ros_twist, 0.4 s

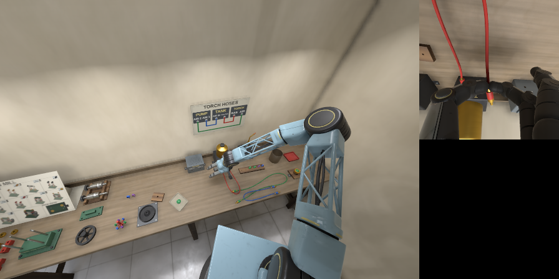R 620 298 905, 29 22 -93, -55 83 2, 0, tips 0 -13 159, 30 95 176, 0 8 161, -30 95 177. Base. Head 15 45. Camera 18 226 1829, 68 19 -71, 27 -96 0

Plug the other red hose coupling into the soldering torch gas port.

twist: {linear: {x: 0.082, y: -0.158, z: 0.126}, angular: {x: 0.00, y: -0.28, z: -0.22}}
gripper: {position: 0.000}
thumb: {thumb_x: 0.000, thumb_y: 0.010, thumb_z: -0.008}
index: {index_x: 0.000, index_y: 0.000, index_z: 0.000}
middle: {middle_x: 0.000, middle_y: -0.018, middle_z: -0.013}
ring: {ring_x: 0.000, ring_y: 0.000, ring_z: 0.000}
cmd_vel: {linear: {x: 0.000, y: 0.000}, angular: {z: 0.000}}
head: {pan: 0.00, tilt: 0.00}
